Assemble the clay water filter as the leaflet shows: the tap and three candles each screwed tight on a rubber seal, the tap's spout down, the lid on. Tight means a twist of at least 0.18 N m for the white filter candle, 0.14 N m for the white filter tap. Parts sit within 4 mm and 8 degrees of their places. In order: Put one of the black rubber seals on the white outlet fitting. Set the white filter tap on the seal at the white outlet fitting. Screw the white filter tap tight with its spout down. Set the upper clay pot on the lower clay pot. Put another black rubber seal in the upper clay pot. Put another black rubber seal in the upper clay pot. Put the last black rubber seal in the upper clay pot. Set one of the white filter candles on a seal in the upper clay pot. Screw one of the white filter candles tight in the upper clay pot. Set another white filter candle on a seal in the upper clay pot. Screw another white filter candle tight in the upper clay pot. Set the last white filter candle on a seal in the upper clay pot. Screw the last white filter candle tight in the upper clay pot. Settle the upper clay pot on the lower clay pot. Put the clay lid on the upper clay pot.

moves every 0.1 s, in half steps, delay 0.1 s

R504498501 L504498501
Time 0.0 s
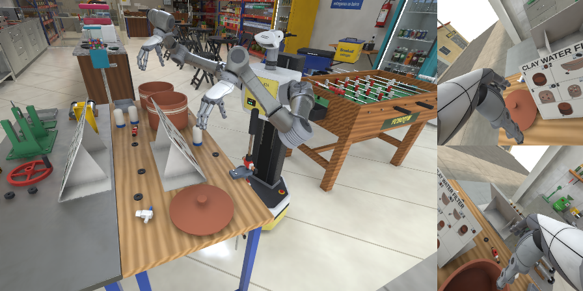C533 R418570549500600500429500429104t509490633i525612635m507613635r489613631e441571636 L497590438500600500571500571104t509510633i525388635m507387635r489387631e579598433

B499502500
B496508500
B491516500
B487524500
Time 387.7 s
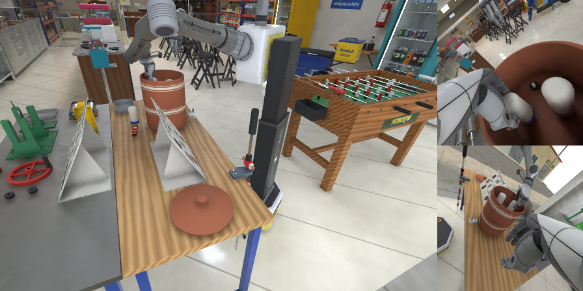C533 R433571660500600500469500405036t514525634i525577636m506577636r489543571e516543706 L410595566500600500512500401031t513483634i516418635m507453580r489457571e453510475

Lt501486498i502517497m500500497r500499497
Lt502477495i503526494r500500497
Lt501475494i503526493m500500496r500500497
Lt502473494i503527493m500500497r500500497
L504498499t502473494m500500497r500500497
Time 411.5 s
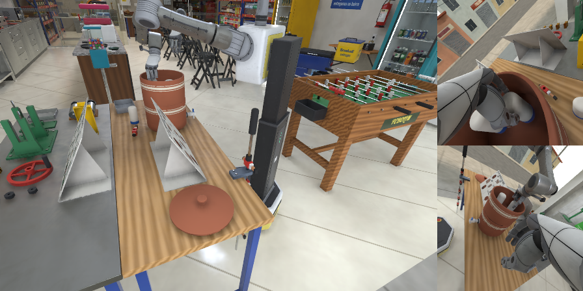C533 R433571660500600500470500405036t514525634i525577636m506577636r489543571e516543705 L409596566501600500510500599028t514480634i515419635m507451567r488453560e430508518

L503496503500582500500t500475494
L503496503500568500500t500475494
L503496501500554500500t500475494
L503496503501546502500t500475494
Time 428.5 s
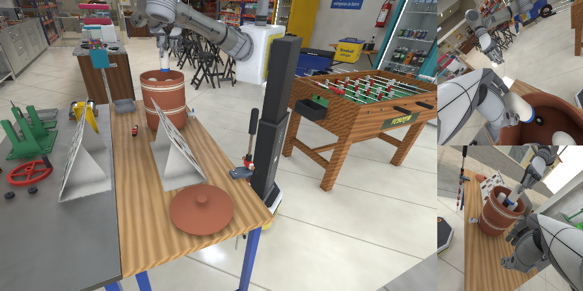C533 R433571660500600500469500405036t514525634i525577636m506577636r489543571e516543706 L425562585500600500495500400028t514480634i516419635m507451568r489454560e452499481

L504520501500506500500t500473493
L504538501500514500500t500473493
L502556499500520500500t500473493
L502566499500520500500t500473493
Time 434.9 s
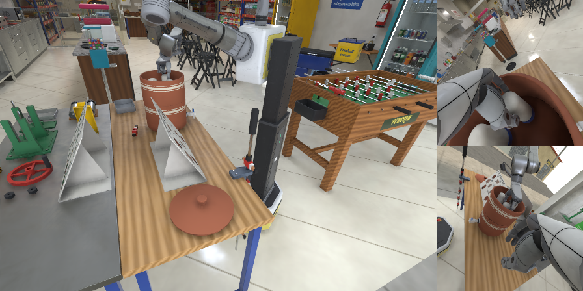C533 R433571660500600500469500405036t514525634i525577636m506577636r489543571e516543706 L425596586500600500557500418032t513482634i517417636m507451568r489454560e445501490

Li500494500m500501506r500502505
Li500496500m500502508r500503507
Lt500501500i500499500m500502508r500503507
Lm500500506r500501506
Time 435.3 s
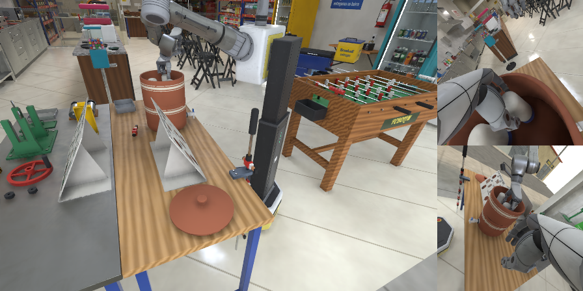C533 R433571660500600500469500405036t514525634i525577636m506577636r489543571e516543706 L425596585500600500557500418038t513486634i517412636m507453574r489456565e445501490

Lm500499504r500500504
Lm500499503r500500503
Lr500500502
L503498501500498500500
L503498501500492500500
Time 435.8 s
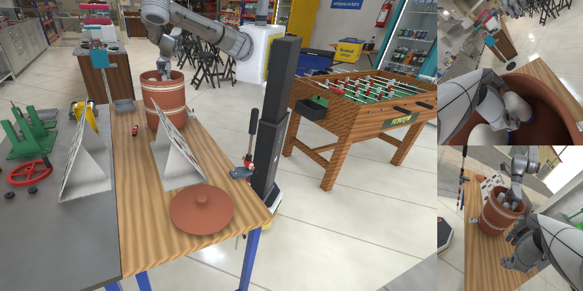C533 R433571660500600500469500405036t514525634i525577636m506577636r489543571e516543706 L425596585500600500557500418038t513486634i517412636m507453580r489457571e445501490

L504500501498470501500e487506516
L504498501497438499500
L503496501500412500500
L501496504499400503500
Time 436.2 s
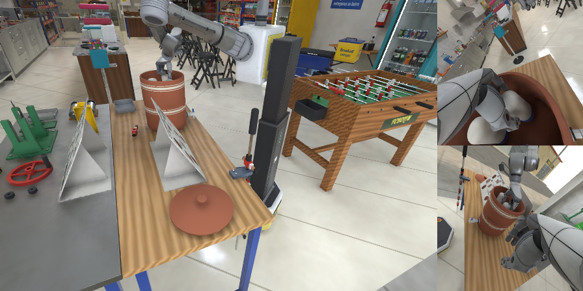C533 R433571660500600500469500405036t514525634i525577636m506577636r489543571e516543706 L425596585501600500575499434038t513486634i517412636m507453580r489457571e443502492

L502496506499396503500
L502496506497394503500
L501498502496394501500e462502624
L503498501496394501500e474500614
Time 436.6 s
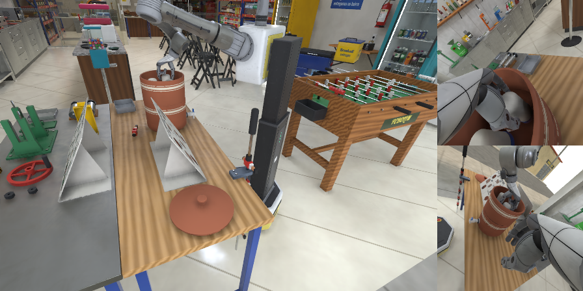C533 R433571660500600500469500405036t514525634i525577636m506577636r489543571e516543705 L425596586501600501600499505038t513486634i517412636m507453580r489457571e434502513

L503498501496394501500e481504599
L503498501498394501500
L502498499497394499500
L501498497497396499500
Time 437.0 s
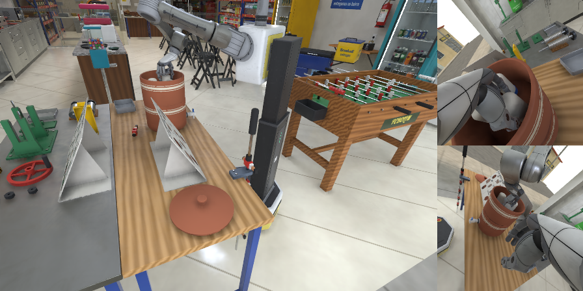C533 R433571660500600500470500405036t514525634i525577636m506577636r489543571e516543705 L425596586500600501566499575038t513486634i517412636m507453580r489457571e429503532

L501498497497396499500e489530528
L502498499499394498500
L504500499500394500500
L503498497500396500500
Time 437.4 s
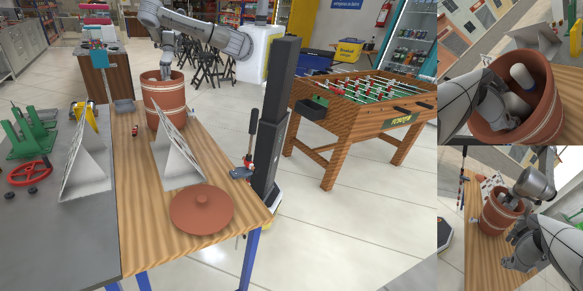C533 R433571660500600500469500405036t514525634i525577636m506577636r489543571e516543706 L424595586500600500493500600038t513486634i517412636m507453580r489457571e427509536

L503498497502396499500e495526474
L503498497502394499500
L502498499502394499500
L502498499502394499500
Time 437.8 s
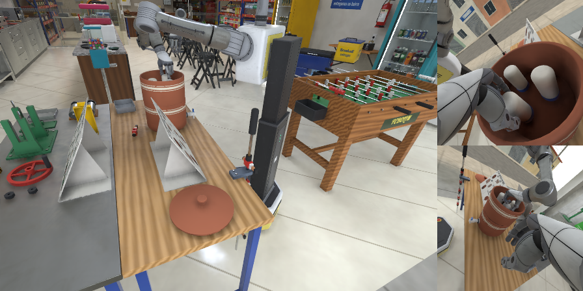C533 R433571660500600500469500405036t514525634i525577636m506577636r489543571e516543706 L425596585499600499424500565038t513486634i517412636m507453580r489457571e426515529

L504498499502394499500
L504496499504394499500
L504496499504394499500
L504496499502394499500
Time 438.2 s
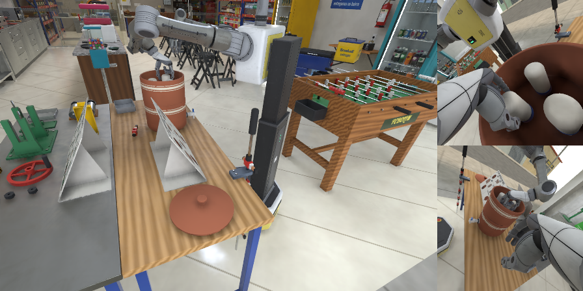C533 R432571660500600500469500405036t514525634i525577636m506577636r489543571e516543706 L425596585500600499400500492037t513486634i517412636m507453580r489457571e429517513

L504496501503394501500
L504496501503394501500e541486421
L504496501504394501500
L504496501504394501500
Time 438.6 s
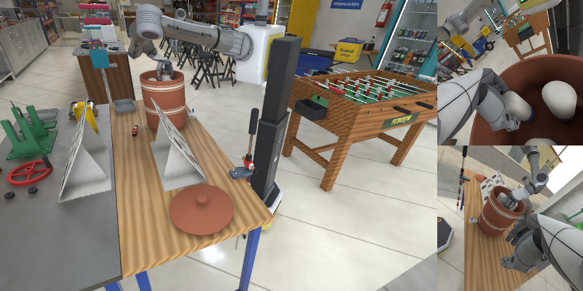C533 R433571660500600500469500405036t514525634i525577636m506577636r489543571e516543706 L425596585500600498436498423037t513486634i517412636m507453580r489457571e437515495

L504496501503406501500
L503494503503426501500
L503496503503454501500e511472500
L503496503503480501500
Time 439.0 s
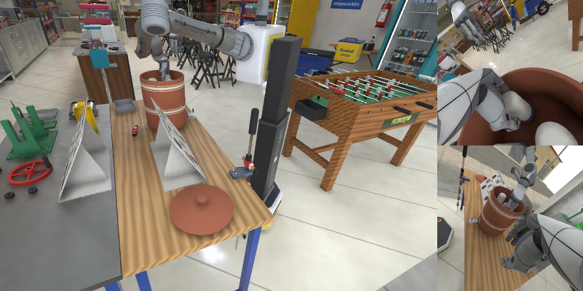C533 R433571660500600500469500405036t514525634i525577636m506577636r489543571e516543706 L425595585501600499499499400037t513486634i517412636m507453580r489457571e444510485

hold
hold
L504498499
hold
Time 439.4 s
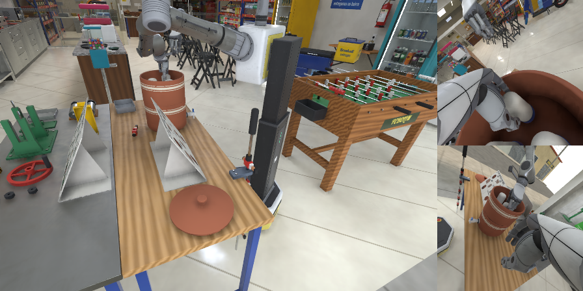C533 R433571660500600500469500405036t514525634i525577636m506577636r489543571e516543705 L425595585501600500508500400037t513486634i517412636m507453580r489457571e445507485

Li500502500
Lt501497500i500505500
hold
Li500505500
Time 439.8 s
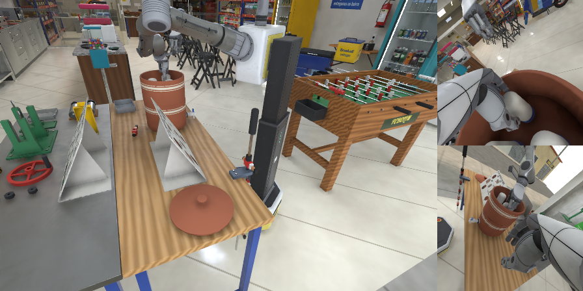C533 R433571660500600500470500405036t514525634i525577636m506577636r489543571e516543706 L425595585500600500508500400035t513485634i517415636m507453580r489457571e445507485

Lt500498500i499500500
Lt500498500
Lt501497500
Lt500497500
Lt501496500
hold
Lt500501500i501502500
Lt500491499i501512499m500500499r500500498
Lt501482496i502521496m500500496r500500497
Lt502475494i503527494r500500497
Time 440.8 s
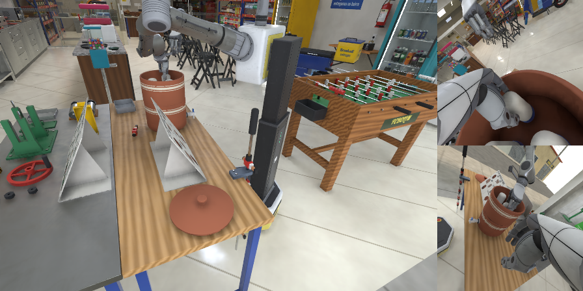C533 R433571660500600500470500405036t514525634i525577636m506577636r489543571e516543706 L425595585500600500508500400028t514480634i516417636m507453579r489457570e445507485

Lt502475494i503525494m500500497r500500497
Lt502474494i503526494m500500497r500500497
L504496501499502503500t502474494m500500497r500500497
Lt502474494i503527493m500500497r500500497
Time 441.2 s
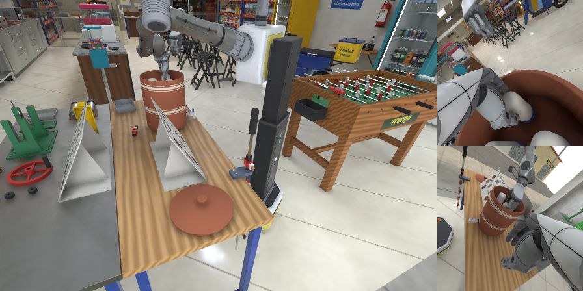C533 R433571660500600500469500405036t514525634i525577636m506577636r489543571e516543706 L425595585500600500508500400027t514479634i516418635m507453575r489457566e445507485

Lt502474494m500500497r500499497
Lt502474493m500500497r500499497
L503496501500506500500t502474493m500500497r500499497
L502496499500528500500t502474494m500500497r500499498
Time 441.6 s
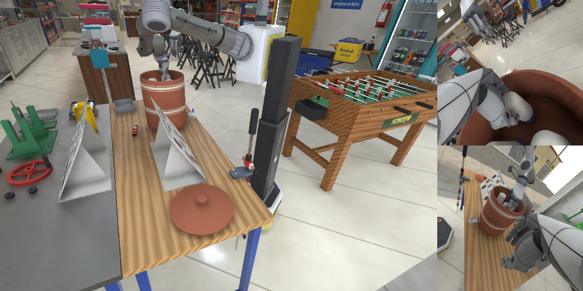C533 R433571660500600500469500405036t514525634i525577636m506577636r489543571e516543706 L425595585499600500507500400027t514479634i516418635m507452571r489456563e445507485

L504498499500554500500t502474494m500499497
L502498499500578500500t502475494r500498499
L502498499500594500500t502475493
L502498499500600500500t502475493
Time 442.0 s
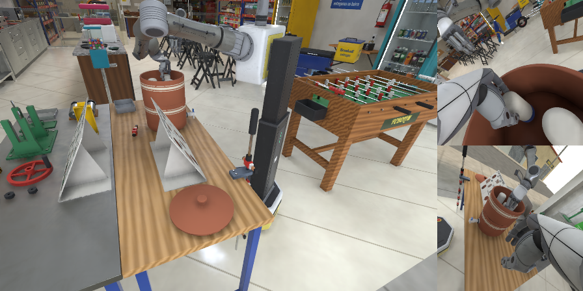C533 R433571660500600500469500405036t514525634i525577636m506577636r489543571e516543706 L425595585499600500462500408027t514478634i516418635m507452568r489454561e442512487

L503498501500600500500t502475494e452518579
L503498501498600501500t501475494
L502498499498602501500t501475494
L502498499498602501500t501475494
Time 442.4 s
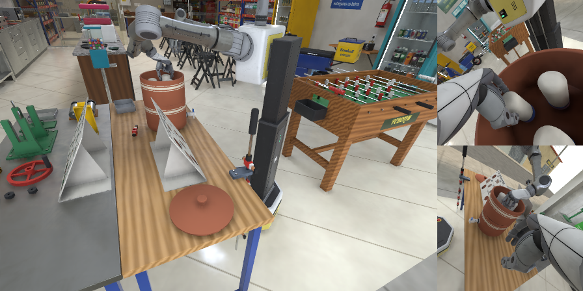C533 R433571660500600500469500405036t514525634i525577636m506577636r489543571e516543706 L425595585500600501409500459027t514478634i516418635m507452568r489454561e433517501

L502498499496600501500t501475494e470504594
L502498499496600501500t501475494
L502498499496600501500t501475493
L502496499497600503500t501475493e490488576
